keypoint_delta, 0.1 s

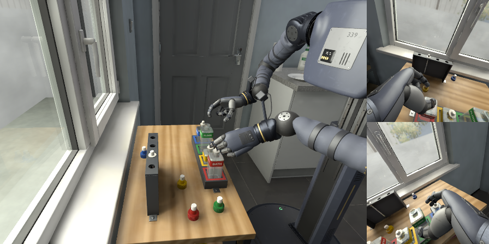R 164 379 841, -51 57 -64, -78 -1 62, 63, tips 14 7 124, 24 85 126, 6 86 125, -10 40 66, -21 39 60. L 130 373 608, -41 66 63, 84 0 55, 20, tips 15 -22 124, 15 -71 125, 7 -44 66, -10 -41 60, -22 -40 54. Camera 556, 2 44 90, 100 -3 0

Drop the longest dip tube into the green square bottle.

R500500500503501497496501503t500500500i500500500m500500500r500500500l500500500 L468495484481495497479495484t500501500i500498500m500500506r500501503l501501503
